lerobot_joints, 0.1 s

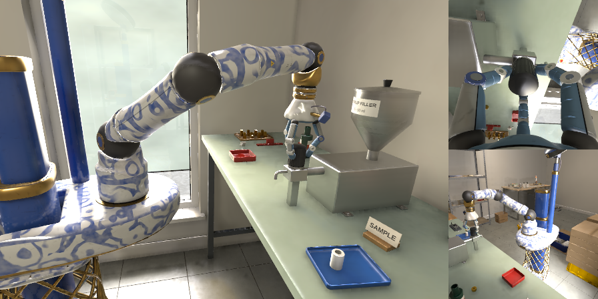R joints 69 59 92 82 -59 96 -130, 513 -207 170, 0 1 -100, -81 58 1, 45, tips 0 -30 147, 29 15 147, -25 15 147. Torso joints 489. Base. Camera 16 -754 396, 42 86 -30, 90 -43 2
{"j1.pos": 69.4, "j2.pos": 59.5, "j3.pos": 91.7, "j4.pos": 81.8, "j5.pos": -59.2, "j6.pos": 95.6, "j7.pos": -130.1, "grip.pos": 32, "thumb_x.pos": 0.0, "thumb_y.pos": -30.1, "thumb_z.pos": 146.6, "index_x.pos": 28.6, "index_y.pos": 14.9, "index_z.pos": 146.5, "middle_x.pos": -25.1, "middle_y.pos": 15.0, "middle_z.pos": 146.5, "t1.pos": 489.1, "forward.pos": 0.0, "left.pos": 0.0, "turn_left.pos": 0.0}

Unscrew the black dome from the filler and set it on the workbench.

{"j1.pos": 69.5, "j2.pos": 58.0, "j3.pos": 89.8, "j4.pos": 81.3, "j5.pos": -57.2, "j6.pos": 94.6, "j7.pos": -120.4, "grip.pos": 37, "thumb_x.pos": 0.0, "thumb_y.pos": -35.1, "thumb_z.pos": 146.7, "index_x.pos": 31.6, "index_y.pos": 17.9, "index_z.pos": 146.5, "middle_x.pos": -30.1, "middle_y.pos": 18.0, "middle_z.pos": 146.5, "t1.pos": 489.1, "forward.pos": 0.0, "left.pos": -0.1, "turn_left.pos": 0.0}
